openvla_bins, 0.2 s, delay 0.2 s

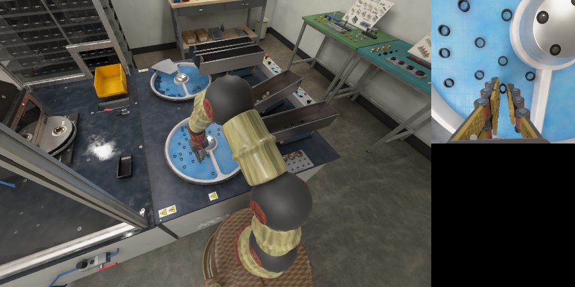R -87 85 994, 0 58 82, 90 -35 25, 12. Base. Camera 902, 0 -58 -81

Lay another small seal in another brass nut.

129 127 127 128 128 128 24 128 128 128
